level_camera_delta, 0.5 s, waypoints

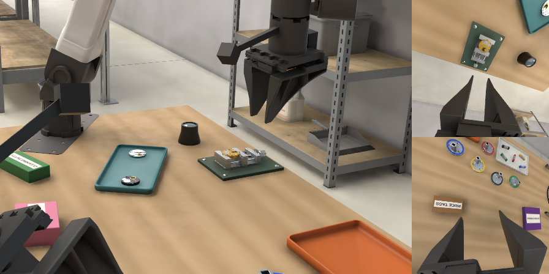R -71 284 426, 60 79 9, 68 -45 -59, 75. L 95 319 975, 1 99 10, -63 -7 78, 29. Camera 397, 1 35 94, 100 -4 0

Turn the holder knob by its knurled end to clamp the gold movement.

L504528488517520504497
